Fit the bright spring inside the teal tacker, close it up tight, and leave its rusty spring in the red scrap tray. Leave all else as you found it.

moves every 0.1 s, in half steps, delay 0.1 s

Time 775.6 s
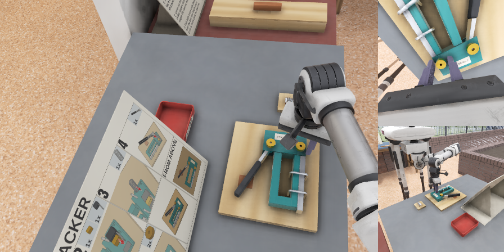C555 R546673347500600500412500548031e561611258

R500500500500504500500
R500500500500536500500
R500500500500578500500
R500500500500604500500e484546499
R500500500499610502500
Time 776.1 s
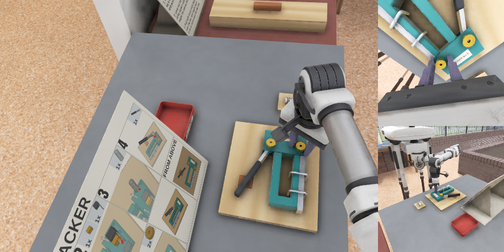C555 R546673347500600500435500576030e560614257

R500500500499610502500
R500500500500610500500
R500500500500610500500
R500500500500610500500e487542505
R500500500497612501500e492516504
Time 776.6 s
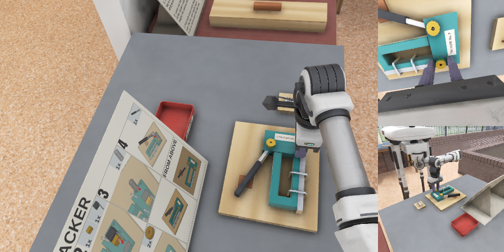C555 R546673347500600500530500595030e556625257

R500502500497612501500e498498503
R500500500499610502500
R500500500500610500500e502496501
R500500500500610500500
R500500500498610499500e497512498
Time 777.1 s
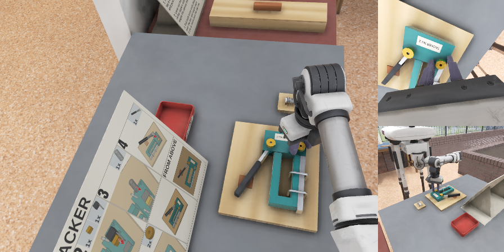C555 R546673347500600500599500516030e555628258

R500500500498610499500e500496500
R499500502500610500500
R500500500500612500500e500502500
R500500500500612500500e503492499
R500500500499610502500
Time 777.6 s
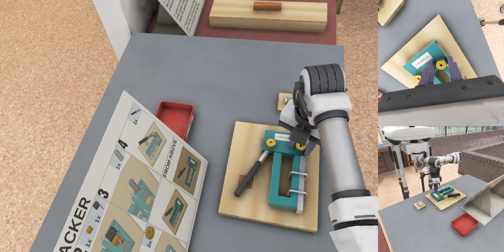C555 R546673347500600500573500432030e555629258

R500500500499610502500e501498498
R500500500498610499500e500496500
R500500500498610499500
R500500500500610500500e503492499
R500502500500610500500
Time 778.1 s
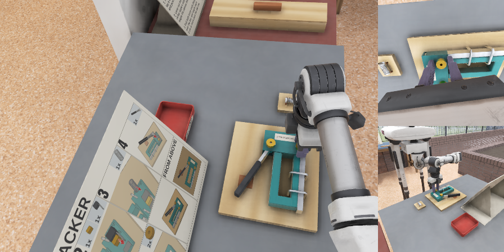C555 R546673347500600500482500402030e555629258

R501498498499610502500
R500500500499608502500
R500500500500576500500
R500500500500532500500
hold
